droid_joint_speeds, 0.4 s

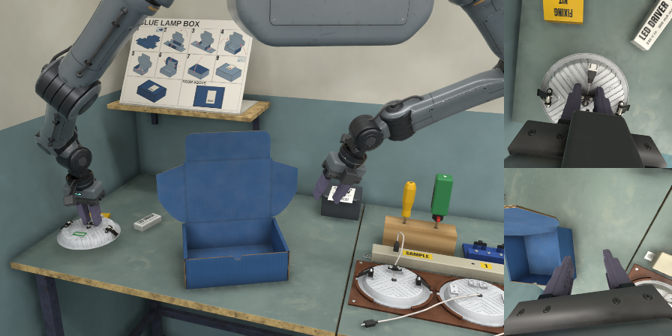R joints 7 52 -73 117 -8 -46 -92, 252 -127 181, 30 30 -90, 8 -95 -29, 50. L joints 13 41 -21 48 -46 -22 27, 417 504 77, 19 -8 -98, -37 -93 0, 24. Torso joints 717. Base. Camera -809 268 687, 92 -17 -36, -17 -98 1

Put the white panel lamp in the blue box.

[0.00, 0.01, 0.00, 0.00, 0.00, 0.00, 0.00, 0.47, -0.74, 0.33, 0.34, 1.19, -0.18, -0.22, 0.66, 1.00, 0.000, 0.000, 0.000, 0.000]
